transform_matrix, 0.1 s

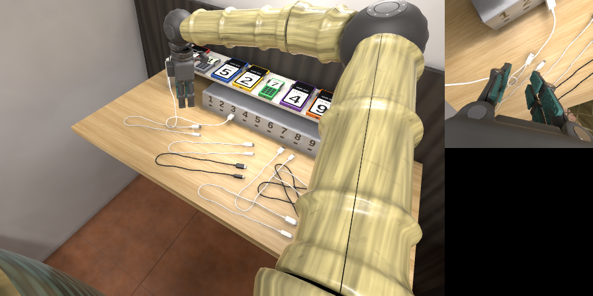R 812 36 920, 1 0 -100, -91 -41 -1, 40. Camera 145 -172 1427, 68 7 -73, 16 -98 6
matrix: 0.412 -0.911 0.010 0.812 -0.911 -0.412 -0.002 0.036 0.006 -0.009 -1.000 0.920; gripper: 0.040

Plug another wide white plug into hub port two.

matrix: 0.314 -0.949 0.001 0.794 -0.949 -0.314 0.000 0.024 0.000 -0.001 -1.000 0.882
